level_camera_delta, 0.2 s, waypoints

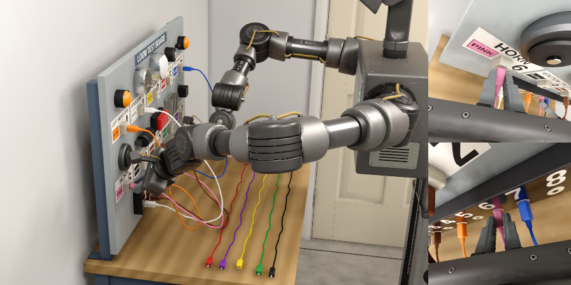R -119 792 1673, -71 70 -12, 19 35 92, 13. L -190 697 1376, -58 64 50, 17 -50 85, 13. Base. Camera 890, 0 39 92, 100 0 0

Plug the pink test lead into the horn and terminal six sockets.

R501500500500500500511 L502500500500500500511 B500500500
